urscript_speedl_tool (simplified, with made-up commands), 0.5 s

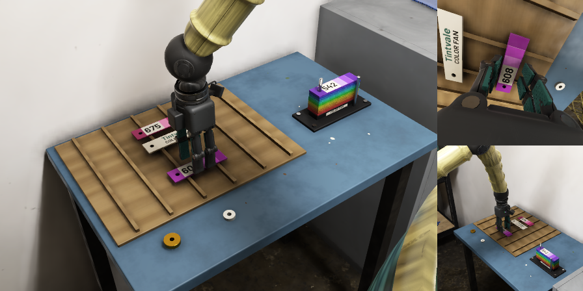R -68 672 780, 0 100 -1, 55 -1 -84, 43. Base. Camera 1500, -2 64 77, 100 3 0

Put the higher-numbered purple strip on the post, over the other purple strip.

speedl(in_tool([0.000, -0.001, 0.025, 0.00, 0.00, -0.02]), a=5)
rq_move(157)
set_base([0.000, 0.000, 0.000])
